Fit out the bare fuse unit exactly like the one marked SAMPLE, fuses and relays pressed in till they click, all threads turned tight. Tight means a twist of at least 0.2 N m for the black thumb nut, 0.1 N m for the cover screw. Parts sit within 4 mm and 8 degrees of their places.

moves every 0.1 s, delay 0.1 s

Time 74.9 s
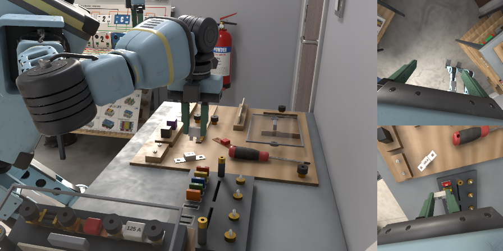C522 R505582436500600500598501478028e450542383 L448554634499600500533500406110e373503652

R496502445e466501489
R496510448
R496520454
R498532472
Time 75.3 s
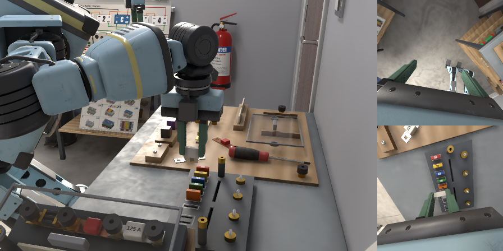C522 R503584413500600500598500478028e435542379 L448554634499600500533500406110e373503652

R500538490
R500533499
R500523501
R500512501
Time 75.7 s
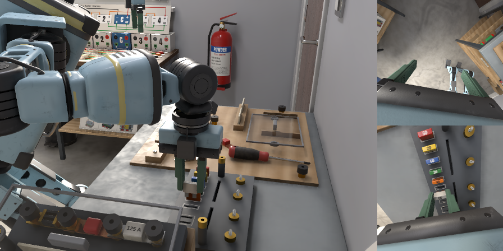C522 R503598405499600500598501478028e431541378 L448554635499600500533500406110e373503652

hold
hold
hold
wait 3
R500502500
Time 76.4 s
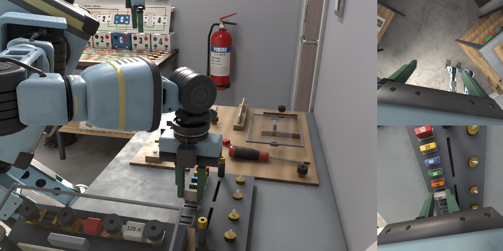C522 R503601405500600500598500478028e431541378 L448554634499600500533500406110e373503652

R500503500500499500500
R500505500
R500506500
R500508499
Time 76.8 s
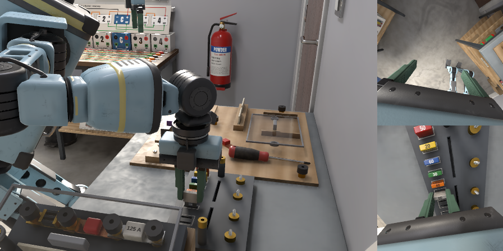C522 R503603405500600500598500479028e431541378 L448554634499600500533500406110e373503652

R499509499
R499512498
R499514498
R498517497
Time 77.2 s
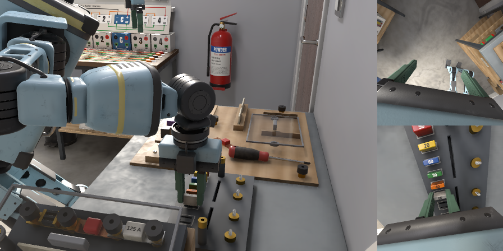C522 R503604405500600500598500479028e431541378 L448554635500600500533500406110e373503652

R498519497
R498520497
R498519497
hold
